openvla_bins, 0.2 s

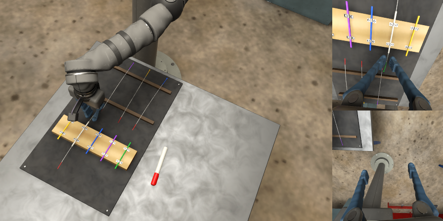R -336 -454 1047, -9 46 88, -96 -26 3, 124. L -248 14 1050, -9 46 88, -89 -43 13, 10. Camera 982, 10 -46 -88

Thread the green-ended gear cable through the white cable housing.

128 128 128 128 128 128 255 128 128 128 128 128 128 31
